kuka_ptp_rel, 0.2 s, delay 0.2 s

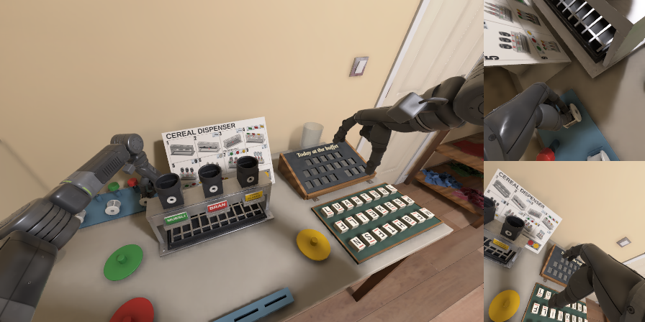R joints 111 58 -76 114 -99 75 -142, 491 -194 343, 16 5 -99, 92 36 17, 89, tips 15 -6 125, 24 98 126, 6 99 126, -10 40 66, -22 39 59. L joints 72 44 -54 50 72 -91 -60, 552 449 51, -25 43 -87, -41 76 50, 0, tips 15 -40 125, 16 -54 125, 6 -44 72, -10 -40 65, -21 -39 58. Torso joints 247. Base. Head 8 32. Camera 123 12 570, 80 11 -60, 13 -99 -1

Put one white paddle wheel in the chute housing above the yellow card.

R: PTP_REL {A1 0.11, A2 -0.03, A3 0.06, A4 0.00, A5 0.07, A6 0.10, A7 0.01}
L: PTP_REL {A1 2.65, A2 2.42, A3 -0.83, A4 4.47, A5 3.58, A6 -2.52, A7 3.08}
L: SET_index({index_x 0.1, index_y 1.3, index_z 0.1})
L: SET_middle({middle_x 0.0, middle_y 0.0, middle_z -1.1})
L: SET_ring({ring_x 0.0, ring_y 0.0, ring_z -1.1})
L: SET_little({little_x 0.0, little_y -0.5, little_z -1.1})
